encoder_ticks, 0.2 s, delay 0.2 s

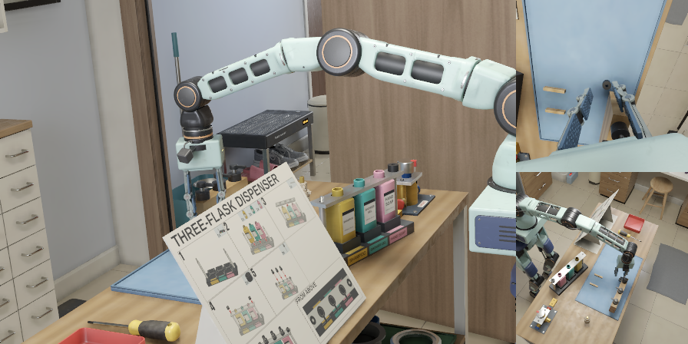R joints 4 71 13 39 -13 72 -110, 718 4 88, -1 0 -100, 91 41 -2, 46. Torso joints 439. Base. Camera -252 1525 694, 46 -84 -27, -88 -46 -8
2090,2854,2191,2491,1903,2866,799,46,439,0,0,2048

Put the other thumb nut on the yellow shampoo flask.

2080,2904,2192,2396,1901,2903,779,46,439,0,0,2048
